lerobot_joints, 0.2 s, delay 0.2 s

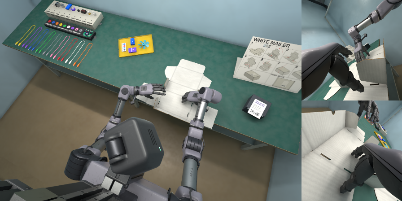R joints 47 -6 53 34 -94 -79, 623 -107 15, 1 2 -100, 4 100 2, 96, tips 15 -12 123, 26 105 124, 5 106 125, -16 106 122, -40 102 103. L joints 19 12 94 82 -72 -62, 571 118 88, 27 -62 -74, -29 68 -67, 96, tips 16 11 123, 26 -105 124, 5 -107 125, -16 -107 122, -40 -102 103. Torso joints 470. Base. Camera 170 -110 1109, 31 23 -92, 39 -92 -10
{"right_j1.pos": 46.9, "right_j2.pos": -5.8, "right_j3.pos": 53.2, "right_j4.pos": 33.8, "right_j5.pos": -94.0, "right_j6.pos": -79.2, "right_grip.pos": 100, "right_thumb_x.pos": 14.9, "right_thumb_y.pos": -12.2, "right_thumb_z.pos": 122.7, "right_index_x.pos": 25.9, "right_index_y.pos": 105.1, "right_index_z.pos": 124.0, "right_middle_x.pos": 5.0, "right_middle_y.pos": 106.1, "right_middle_z.pos": 125.0, "right_ring_x.pos": -16.1, "right_ring_y.pos": 106.3, "right_ring_z.pos": 121.8, "right_little_x.pos": -39.7, "right_little_y.pos": 102.0, "right_little_z.pos": 103.2, "left_j1.pos": 19.2, "left_j2.pos": 11.5, "left_j3.pos": 93.6, "left_j4.pos": 81.6, "left_j5.pos": -72.3, "left_j6.pos": -62.0, "left_grip.pos": 100, "left_thumb_x.pos": 15.7, "left_thumb_y.pos": 11.4, "left_thumb_z.pos": 122.9, "left_index_x.pos": 25.9, "left_index_y.pos": -105.3, "left_index_z.pos": 124.5, "left_middle_x.pos": 5.0, "left_middle_y.pos": -106.8, "left_middle_z.pos": 125.0, "left_ring_x.pos": -16.1, "left_ring_y.pos": -106.5, "left_ring_z.pos": 121.7, "left_little_x.pos": -39.7, "left_little_y.pos": -102.1, "left_little_z.pos": 103.2, "t1.pos": 469.6, "forward.pos": 0.0, "left.pos": 0.0, "turn_left.pos": 0.0}

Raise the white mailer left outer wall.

{"right_j1.pos": 46.3, "right_j2.pos": -6.9, "right_j3.pos": 51.9, "right_j4.pos": 29.5, "right_j5.pos": -93.3, "right_j6.pos": -78.6, "right_grip.pos": 92, "right_thumb_x.pos": 14.9, "right_thumb_y.pos": -11.9, "right_thumb_z.pos": 122.7, "right_index_x.pos": 26.0, "right_index_y.pos": 105.2, "right_index_z.pos": 124.0, "right_middle_x.pos": 5.0, "right_middle_y.pos": 94.4, "right_middle_z.pos": 128.3, "right_ring_x.pos": -16.2, "right_ring_y.pos": 106.4, "right_ring_z.pos": 121.8, "right_little_x.pos": -39.7, "right_little_y.pos": 102.0, "right_little_z.pos": 103.2, "left_j1.pos": 14.6, "left_j2.pos": 28.1, "left_j3.pos": 91.4, "left_j4.pos": 102.5, "left_j5.pos": -65.1, "left_j6.pos": -68.8, "left_grip.pos": 100, "left_thumb_x.pos": 14.9, "left_thumb_y.pos": 12.4, "left_thumb_z.pos": 123.4, "left_index_x.pos": 26.1, "left_index_y.pos": -106.5, "left_index_z.pos": 124.3, "left_middle_x.pos": 5.0, "left_middle_y.pos": -106.8, "left_middle_z.pos": 125.0, "left_ring_x.pos": -16.2, "left_ring_y.pos": -106.5, "left_ring_z.pos": 121.7, "left_little_x.pos": -39.7, "left_little_y.pos": -102.0, "left_little_z.pos": 103.2, "t1.pos": 468.6, "forward.pos": 0.1, "left.pos": 0.0, "turn_left.pos": 0.0}
